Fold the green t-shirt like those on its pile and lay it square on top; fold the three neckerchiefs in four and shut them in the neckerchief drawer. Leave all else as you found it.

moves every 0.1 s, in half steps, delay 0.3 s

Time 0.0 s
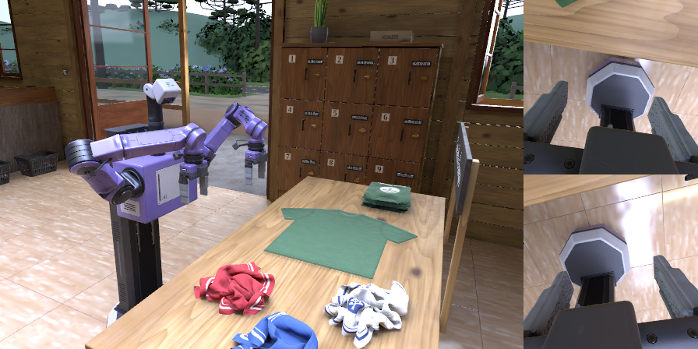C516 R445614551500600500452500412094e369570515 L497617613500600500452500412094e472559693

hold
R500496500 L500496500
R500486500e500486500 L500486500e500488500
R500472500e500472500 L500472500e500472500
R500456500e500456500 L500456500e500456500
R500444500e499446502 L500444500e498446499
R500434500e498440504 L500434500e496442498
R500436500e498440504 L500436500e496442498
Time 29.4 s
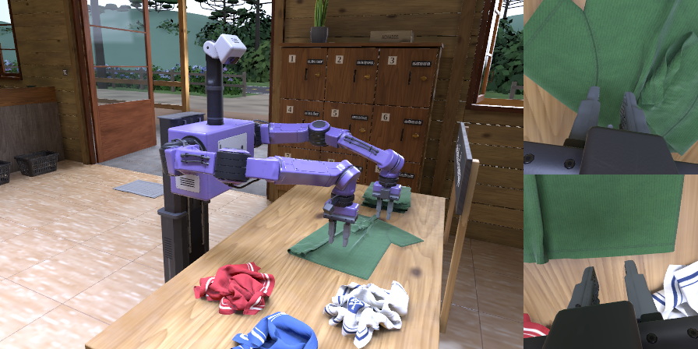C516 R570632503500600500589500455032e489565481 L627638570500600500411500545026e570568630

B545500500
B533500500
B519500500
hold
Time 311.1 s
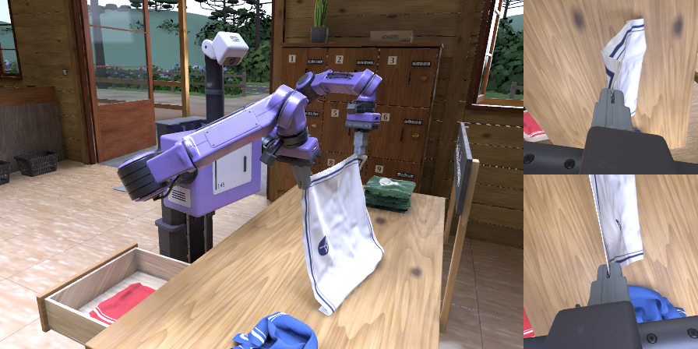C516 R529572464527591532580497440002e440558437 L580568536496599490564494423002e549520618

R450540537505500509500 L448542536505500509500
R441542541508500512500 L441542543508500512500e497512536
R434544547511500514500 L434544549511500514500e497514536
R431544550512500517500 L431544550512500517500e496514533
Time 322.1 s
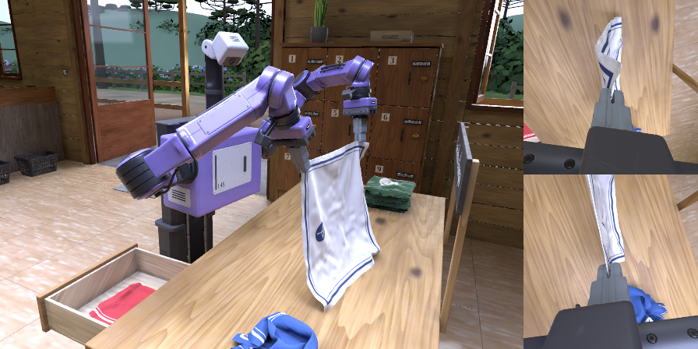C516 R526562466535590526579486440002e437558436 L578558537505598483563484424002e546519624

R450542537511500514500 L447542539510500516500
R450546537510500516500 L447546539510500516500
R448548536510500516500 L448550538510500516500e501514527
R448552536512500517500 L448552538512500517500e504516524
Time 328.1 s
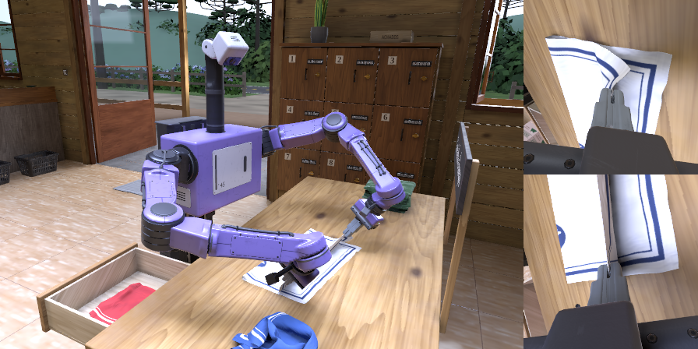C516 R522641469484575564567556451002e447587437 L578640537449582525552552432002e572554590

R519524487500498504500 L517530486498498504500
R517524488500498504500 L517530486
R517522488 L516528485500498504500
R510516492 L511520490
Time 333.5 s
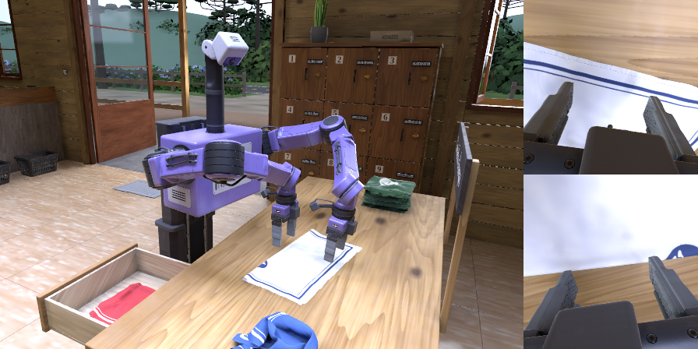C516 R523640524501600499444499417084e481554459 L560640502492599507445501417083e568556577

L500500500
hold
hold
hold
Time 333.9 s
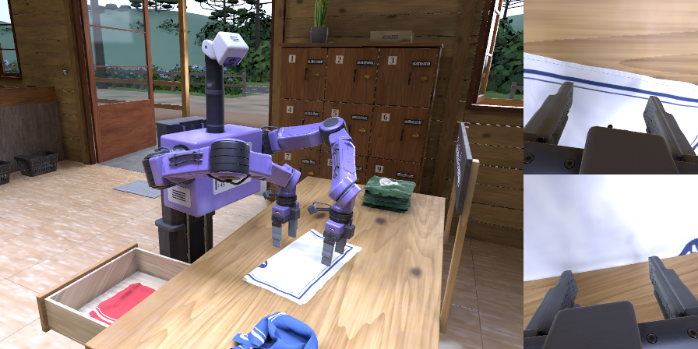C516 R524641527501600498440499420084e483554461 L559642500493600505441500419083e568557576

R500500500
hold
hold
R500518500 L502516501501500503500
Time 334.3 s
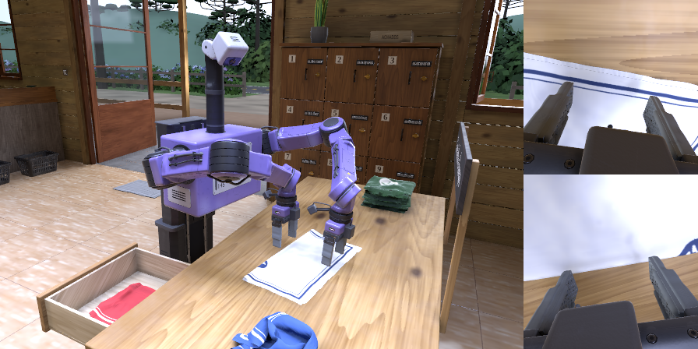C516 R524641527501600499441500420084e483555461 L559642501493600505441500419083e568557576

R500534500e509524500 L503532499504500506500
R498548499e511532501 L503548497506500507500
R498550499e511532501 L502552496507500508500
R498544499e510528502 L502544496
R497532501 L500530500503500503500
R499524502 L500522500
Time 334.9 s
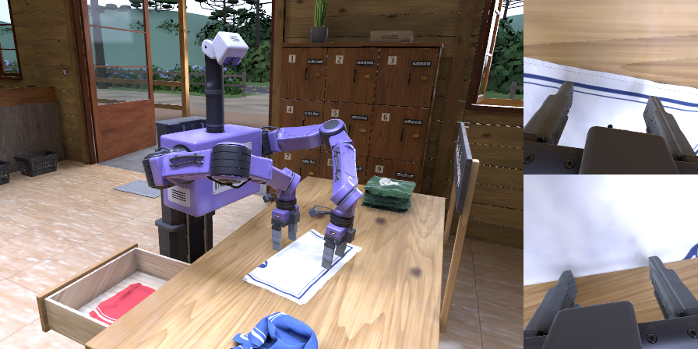C516 R524645527501600499441500420084e484557461 L559645501491599507441500419083e568560575

R498520499 L499518502
L500512500
hold
hold
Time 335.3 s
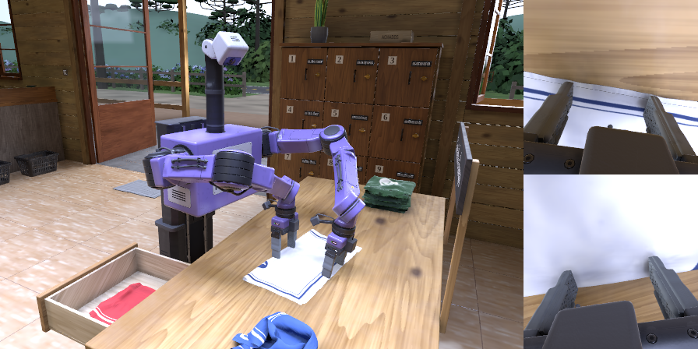C516 R523652527501600499441499420084e485561462 L559652500488599509441500419083e568564572

R500508500500500500490 L500508500500500500490
hold
hold
R500508500499502502497
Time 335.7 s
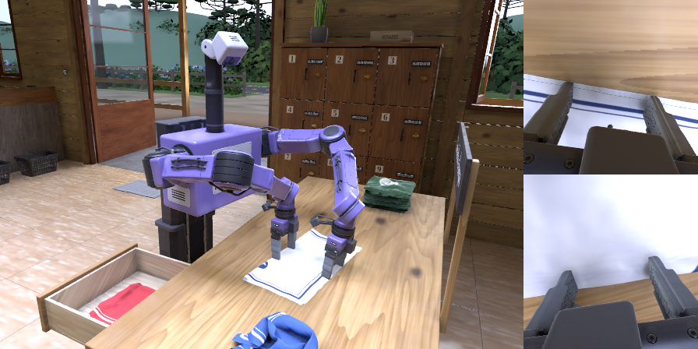C516 R523652527502600499441500420084e485561461 L559652500489599508441500419078e568564572

hold
hold
R499508497500500500490 L502508501501500503490
hold
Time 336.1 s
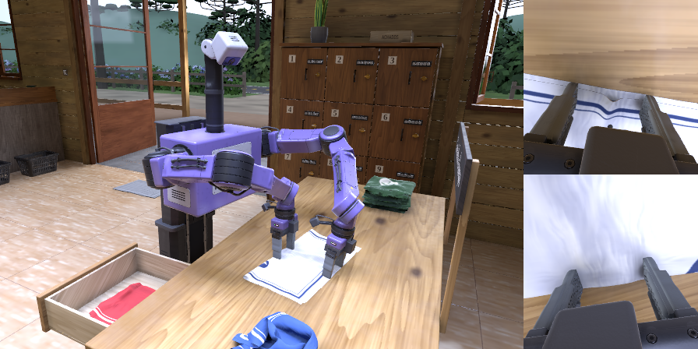C516 R523652527502600498440500420072e485561462 L559652500489599508441500419073e568564572

hold
L500508500500500500497
hold
hold
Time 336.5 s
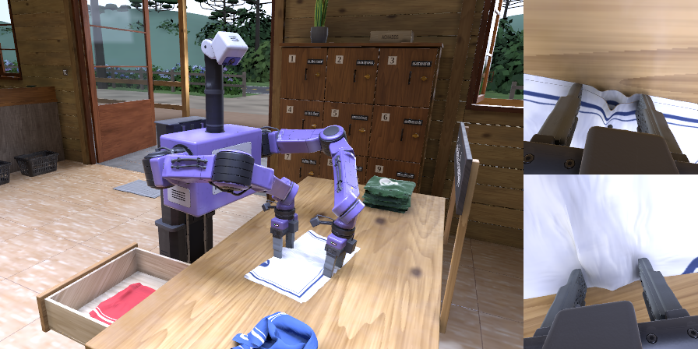C516 R523652527502600499440500420062e485561462 L559652500488599508441500419063e568564572

R501508498499500502490 L500508500502500501490
hold
L500508500501500503497
R499508497500500500497 L500508500499500502490
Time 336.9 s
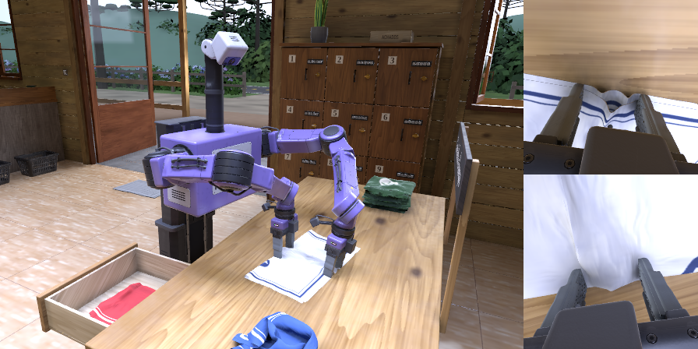C516 R523652527502600498440500420062e485561462 L559652500489599508441500419060e568564572

hold
L502508501500500500509
hold
R501508498
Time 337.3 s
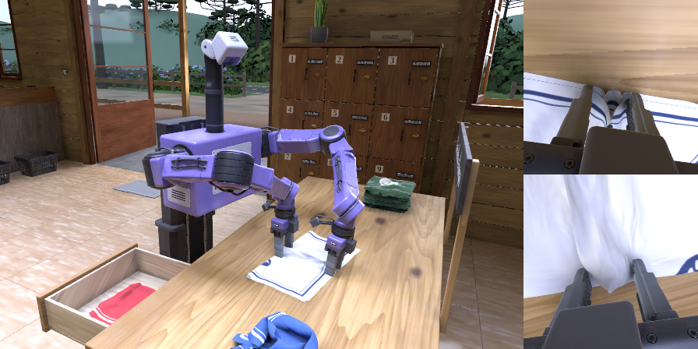C516 R523652527502600499440500420050e485561462 L559652500488599508441500419041e568564572

hold
hold
R501508498499500502490 L502508501502500501490
R501508498499500502490 L502508501502500501490
R501508498499500502490 L501508503502500501490
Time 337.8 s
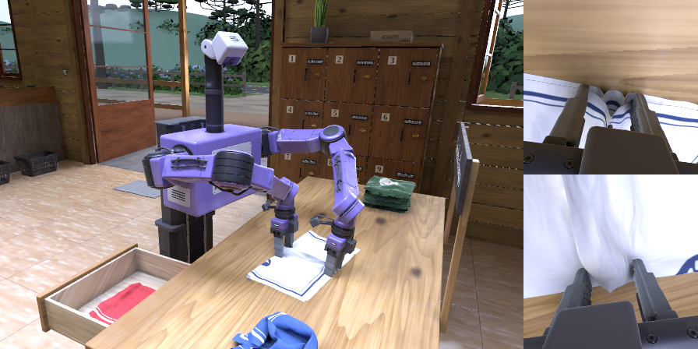C516 R523652527502600498440500420049e485561462 L559652500489599508441500419050e567564572

R501508498500500500496 L501508503499500502495
hold
hold
R499508497499500502490 L500508500502500501490
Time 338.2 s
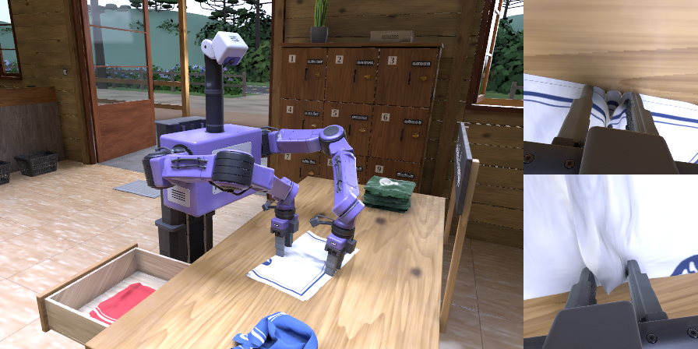C516 R523652527502600498440500420036e485561462 L559652500489599508441500419040e568564572

hold
R499508497499500502497
hold
R501508498500500500490 L500508500500500500490
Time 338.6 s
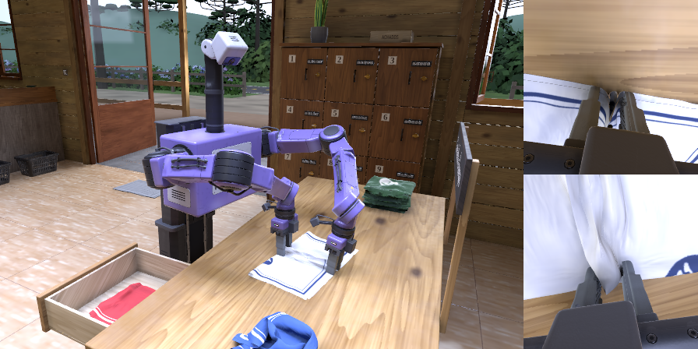C516 R523652527502600498440500420027e485561462 L559652500489599508441500419025e568564572

Le504510506
R501508498500500500497 L500508500500500500497
hold
hold
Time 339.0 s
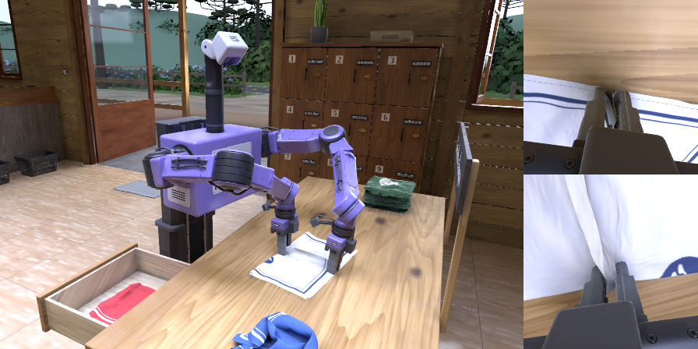C516 R523652527502600498440500420015e485561462 L559652500489599508441500419016e568564572

hold
R499508497499500502494 L500506500501500503493
R499508497499500502494 L500506500501500503493
hold
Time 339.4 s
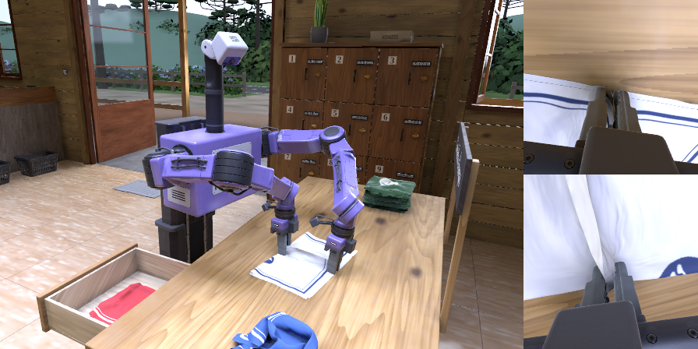C516 R523652527502600498440500420013e485561462 L559652500489599508441500419013e568565573

hold
hold
hold
hold
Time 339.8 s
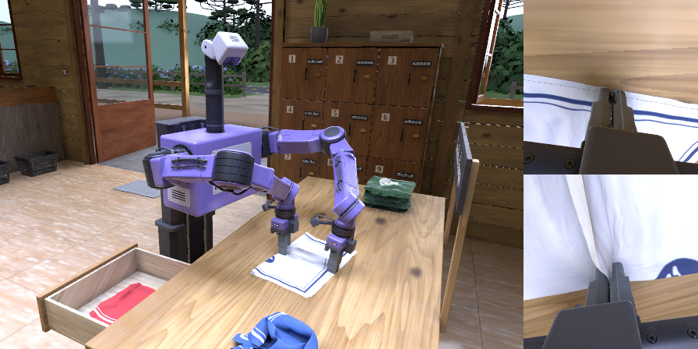C516 R523652527502600498440500420006e485561462 L559652500488599508441500419006e568565573

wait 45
R500502500 L500502500
R500496500 L500496500
R500490500 L502492501
R500480500 L502482501
R500462500e490482493 L500464500
R500444500e486476492 L497444501
R498430499 L498430499
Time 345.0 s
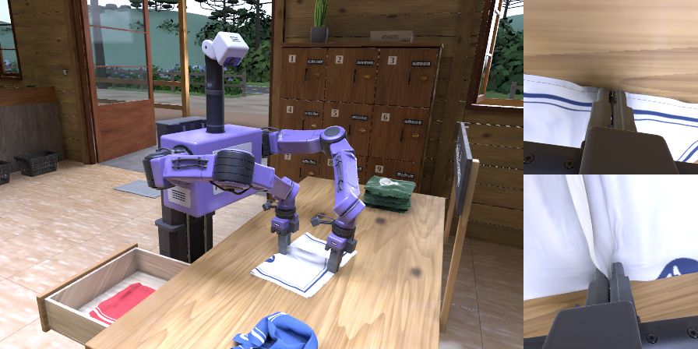C516 R523652527501600498440499420006e485561462 L559652500488599509441500419006e568565573

R500424500 L500424500
R497424501 L500424500
R499424502e479460497 L499424502e496464514
R500424500e478462496 L499424502e494466513
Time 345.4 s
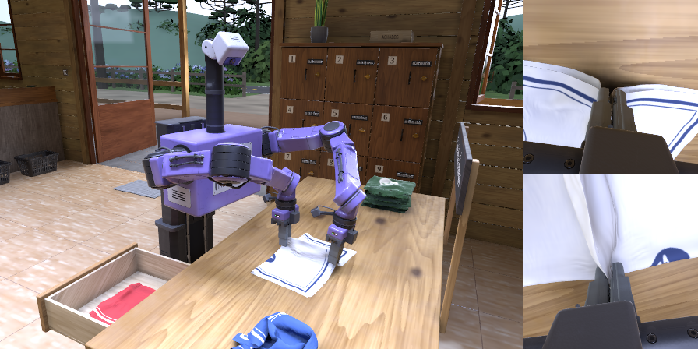C516 R523641527501600498440499420006e483555461 L559641500488599508441500419006e568559575

R500424500e479466497 L500424500e493468510
R500434500 L500432500e492470507
R500444500 L500444500e493474506
R500454500 L500454500e494480504
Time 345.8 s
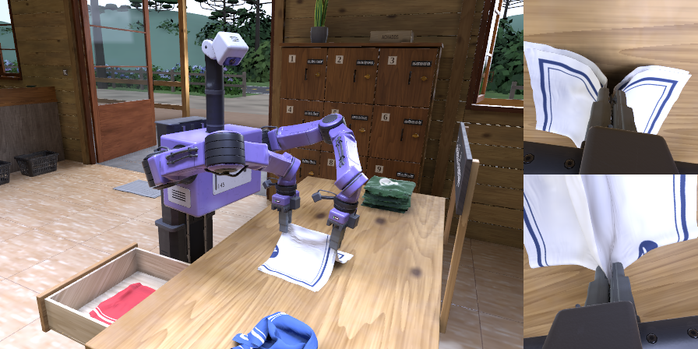C516 R523629527501600498440499420006e479548461 L559629500488599508441500419006e567553577

R499456502 L500456500e494480504
R500458500 L500458500e494482504
R500458500 L500458500e494482504
R500458500 L500458500e493482501
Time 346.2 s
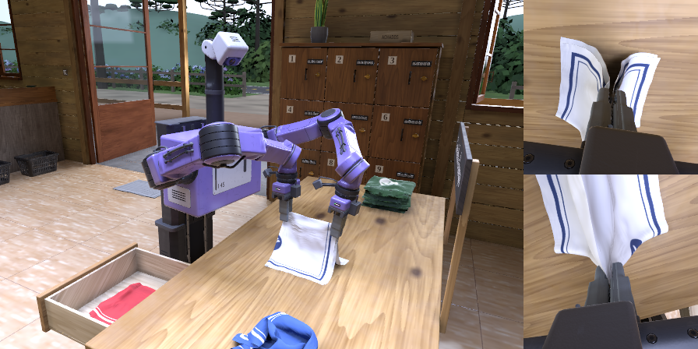C516 R523620527501600498440499420006e477544461 L559620500488599508441500419006e566549578

R500458500 L500458500e492482503
R500460500 L500460500e492482503
R499462502 L500462500e492482503
R499464502 L499464502e493484501
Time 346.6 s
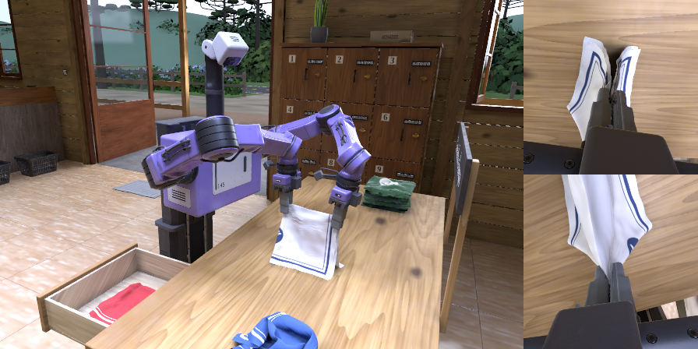C516 R523613527501600498440499420006e475541461 L559613500488599508441500419006e565546578

R500464500 L499464502e493484501
R500464500 L499464502e493486501
R500466500 L498466499e493486501
R500476500 L498474499e496492500
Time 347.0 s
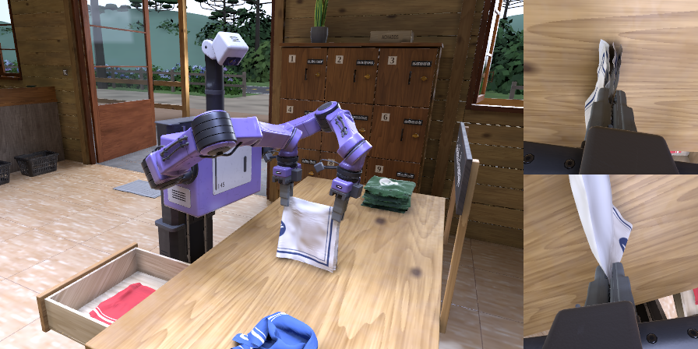C516 R523608527501600498440499420006e474539461 L559608500488599508441500419006e564543579

hold
R500494500
hold
hold
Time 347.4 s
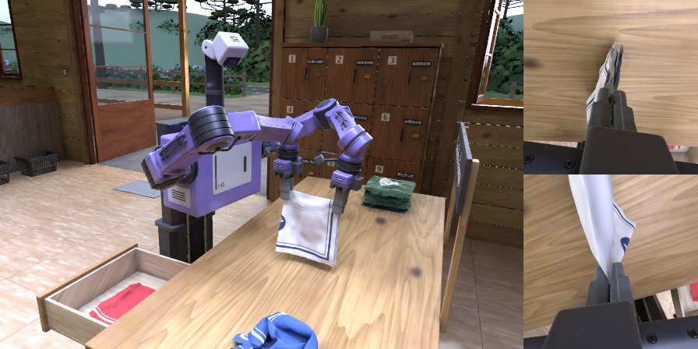C516 R523603527501600498440499420006e472536462 L559603500488599508441500419006e563541579

hold
hold
hold
hold
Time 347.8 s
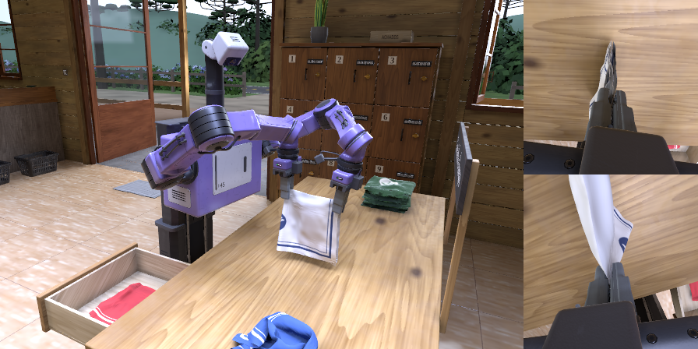C516 R523602527501600498440499420006e472536462 L559603500488599508441500419006e562541579

R498502499 L499500497
hold
hold
R500500500
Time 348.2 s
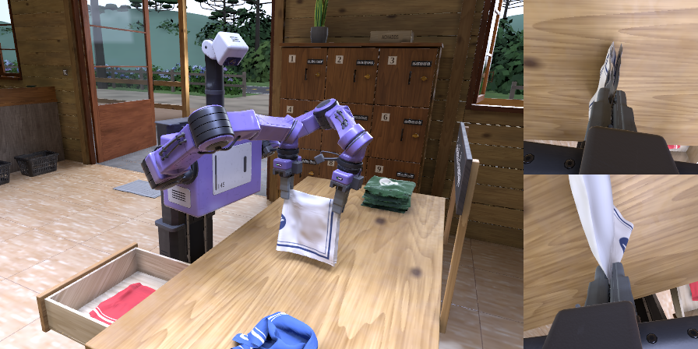C516 R523603527501600498440499420006e472536462 L559603500488599508441500419006e562541579

hold
hold
hold
hold
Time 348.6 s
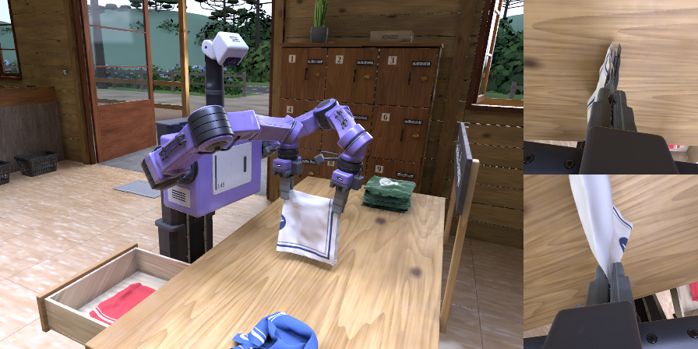C516 R523603527501600498440499420006e472536462 L559603500488599508441500419006e562541579

hold
hold
hold
hold
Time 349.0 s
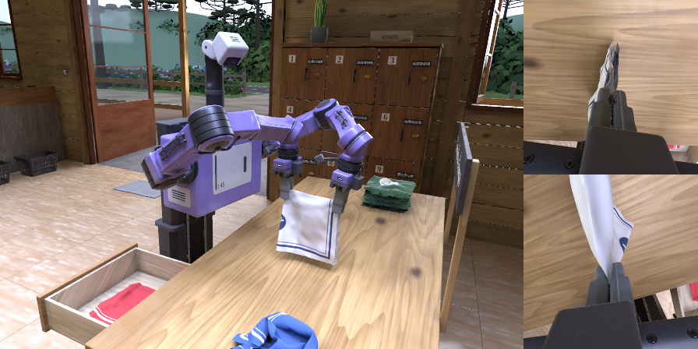C516 R523603527501600498440499420006e472536462 L559603500488599508441500419006e562541579

hold
hold
hold
hold
hold
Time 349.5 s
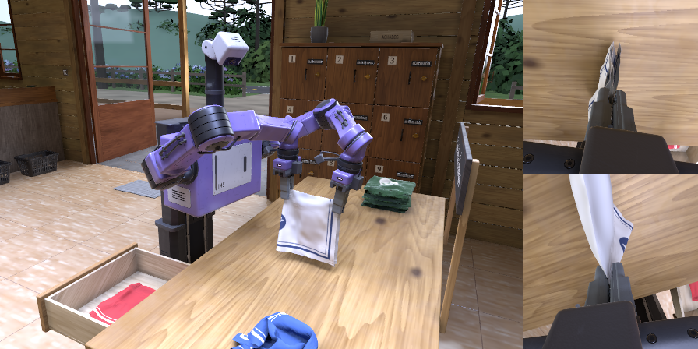C516 R523603527501600498440499420006e472536462 L559603500488599508441500419006e562541579

B500500497
B499500491
B498500484
B497500477
B496500470
R499500497 L498500499 B495500463
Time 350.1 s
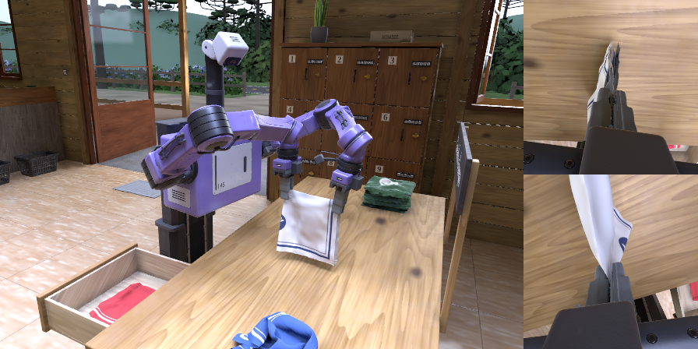C516 R523603526501600498439499421006e469536462 L558603498488599509440500420006e562541577

B494500457
B493500451
L498500499 B492500445
R497498501 B492500440
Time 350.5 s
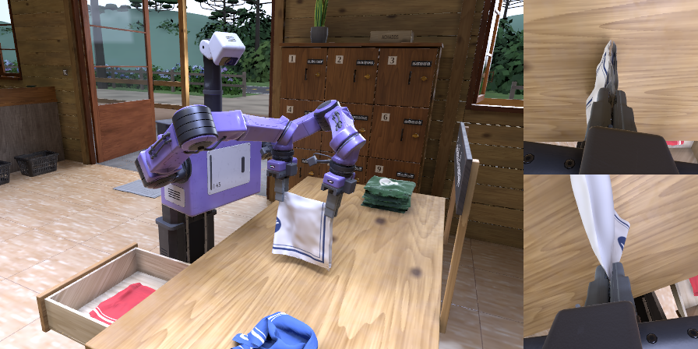C516 R518603522501600498433499426006e461536462 L551603491489599509434500425006e562541570

L498500499500502500500 B491501435
L498500499 B491501431
R498500499 B490501427
B490501424
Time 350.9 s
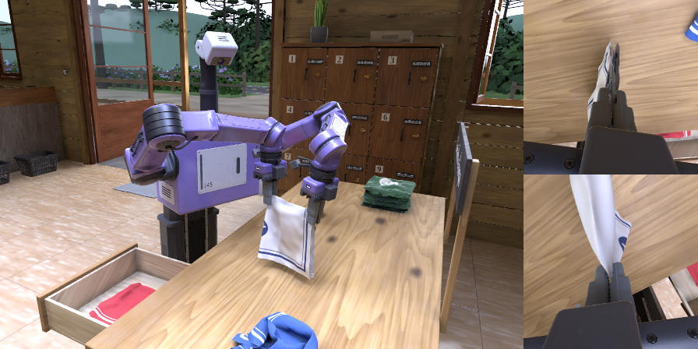C516 R508603514501600498422499437006e442536464 L536603479490599511423500436006e558541555

B489501420
B488501417
B488501415
B488501414
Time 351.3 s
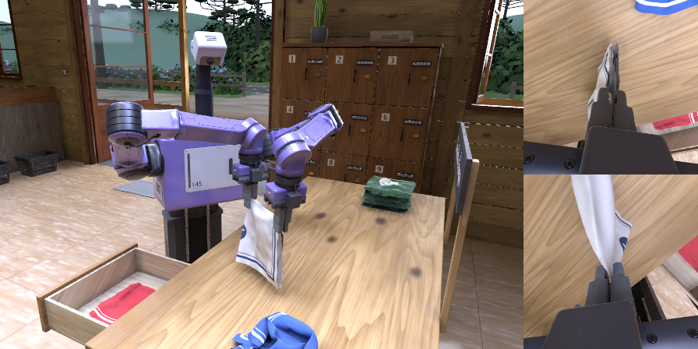C516 R492603506500600498411499455006e417536471 L512603466493599513411500455006e550541535

B489501414
R500500500500502500500 B488501413
B488501413
L499498502 B488501414
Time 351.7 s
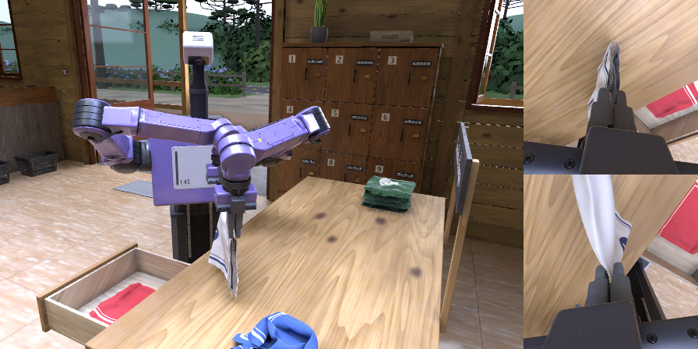C516 R470603501500600498402499482006e385536491 L478603457497599515402500482006e531541511

B489501416
B489501418
B489501421
B489501424
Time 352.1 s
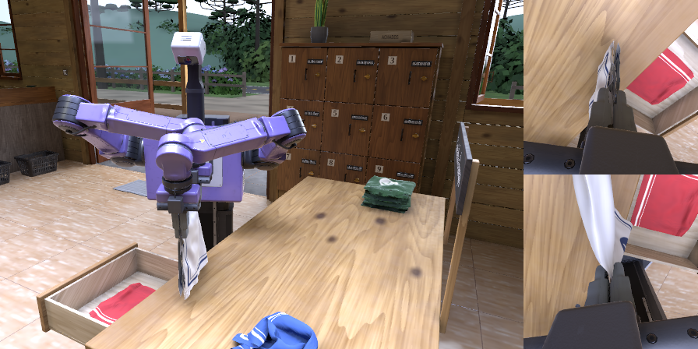C516 R449603503499600498400499508006e364536515 L445603458501599515400500507006e511541496

B490501427
B491501431
B492501436
B492501441
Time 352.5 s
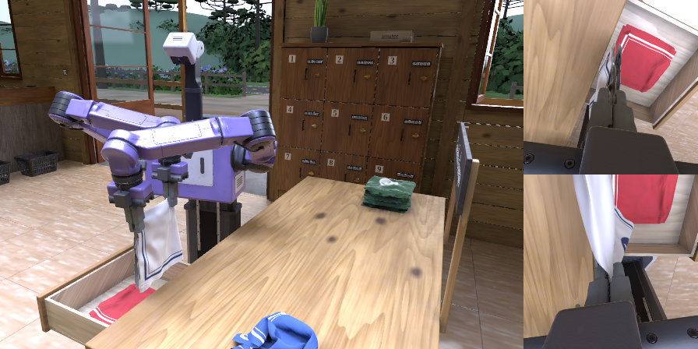C516 R431603509499600498405499531006e352536539 L417603466504599514405500530006e490541488

L503500499 B493501446
R502498501 B493501452
B494501458
R503500499 B495501464
